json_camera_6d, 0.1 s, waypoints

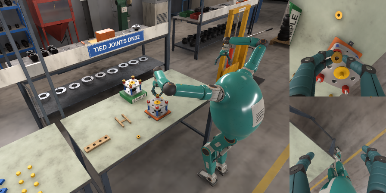R 793 -341 1984, 5 82 57, 100 -3 -6, 121, tips 0 -70 145, 12 68 146, -12 68 147. L 116 -17 1714, 5 82 57, 94 16 -31, 19, tips 0 18 144, 12 -18 146, -12 -18 146. Base. Camera 1111, -5 -82 -57
{"right": {"position": [0.793, -0.341, 1.984], "rotation": [0.030, -0.571, 0.820, 0.998, -0.027, -0.055], "gripper": 0.121, "thumb": [0.000, -0.070, 0.145], "index": [0.012, 0.068, 0.146], "middle": [-0.012, 0.068, 0.147]}, "left": {"position": [0.116, -0.017, 1.714], "rotation": [0.344, -0.552, 0.759, 0.938, 0.162, -0.307], "gripper": 0.019, "thumb": [0.000, 0.018, 0.144], "index": [0.012, -0.018, 0.146], "middle": [-0.012, -0.018, 0.146]}, "base": [0.000, 0.000, 0.000]}

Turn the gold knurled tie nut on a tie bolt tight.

{"right": {"position": [0.793, -0.340, 1.984], "rotation": [0.018, -0.568, 0.823, 0.998, -0.037, -0.047], "gripper": 0.120, "thumb": [0.000, -0.070, 0.145], "index": [0.012, 0.069, 0.146], "middle": [-0.012, 0.068, 0.147]}, "left": {"position": [0.115, -0.016, 1.713], "rotation": [0.860, -0.326, 0.393, 0.509, 0.480, -0.714], "gripper": 0.005, "thumb": [0.000, 0.001, 0.137], "index": [0.012, -0.004, 0.141], "middle": [-0.012, -0.007, 0.142]}, "base": [0.000, 0.000, 0.000]}
